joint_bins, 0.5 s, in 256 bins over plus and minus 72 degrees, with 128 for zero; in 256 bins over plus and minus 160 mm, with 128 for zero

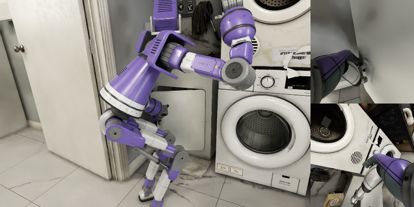R joints 96 65 -1 132 -72 78 -60, 395 -135 1133, 1 98 -18, 89 -10 -45, 96, tips 15 -12 123, 21 106 124, 4 106 125, -13 107 122. L joints 11 6 18 81 -36 -65 153, 181 469 377, 30 35 -89, 76 -66 0, 18, tips 14 -31 124, 22 -62 125, 5 -66 125, -13 -59 122. Torso joints 244. Camera -234 -1088 1140, 24 91 -34, 96 -27 -7

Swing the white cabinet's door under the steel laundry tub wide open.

128 128 128 128 128 128 128 255 128 128 128 128 128 128 128 128 128 128 128 128 117 130 115 162 127 106 114 219 128 147 129 127 110 129 128 107 128 128 108 128 128
